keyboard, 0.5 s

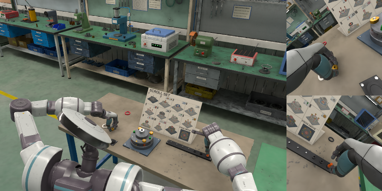R 405 1024 1121, 0 100 0, 51 0 86, 28, tips 21 34 153, 33 82 154, 9 82 154. L -230 1081 1409, 0 100 0, -54 0 -84, 16, tips 21 -39 153, 34 -76 155, 9 -75 154. Base. Camera 1104, 0 50 87, 100 0 0

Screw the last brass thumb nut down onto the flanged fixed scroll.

L> d24 r31 s25 q10 x15 thumb 0 -1 0 index 0 1 -1
